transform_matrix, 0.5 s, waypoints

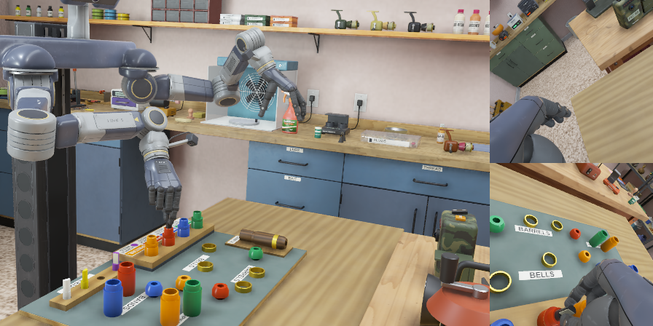R 485 -161 102, 0 0 -100, 82 -57 0, 0, tips 13 38 124, 16 60 126, 6 45 63, -10 43 56, -22 41 51. L 559 275 316, -1 0 -100, -99 -17 1, 96, tips 15 12 123, 21 -106 124, 4 -106 125, -13 -107 122, -28 -104 102. Base. Camera 1200 -1142 511, -46 86 -22, 88 48 6
right matrix: 0.573 0.819 0.002 0.485 0.819 -0.573 0.003 -0.161 0.003 0.000 -1.000 0.102; gripper: 0.000; thumb: 0.013 0.038 0.124; index: 0.016 0.060 0.126; middle: 0.006 0.045 0.063; ring: -0.010 0.043 0.056; little: -0.022 0.041 0.051
left matrix: 0.172 -0.985 -0.006 0.559 -0.985 -0.172 -0.003 0.275 0.002 0.006 -1.000 0.316; gripper: 0.096; thumb: 0.015 0.012 0.123; index: 0.021 -0.106 0.124; middle: 0.004 -0.106 0.125; ring: -0.013 -0.107 0.122; little: -0.028 -0.104 0.102
base: 0.000 0.000 0.000

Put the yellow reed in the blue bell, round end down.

right matrix: 0.573 0.820 0.000 0.485 0.820 -0.573 0.002 -0.162 0.002 -0.001 -1.000 0.103; gripper: 0.010; thumb: 0.015 0.029 0.125; index: 0.015 0.065 0.126; middle: 0.006 0.043 0.071; ring: -0.010 0.040 0.063; little: -0.021 0.040 0.057
left matrix: 0.171 -0.985 -0.006 0.559 -0.985 -0.171 -0.002 0.275 0.001 0.006 -1.000 0.316
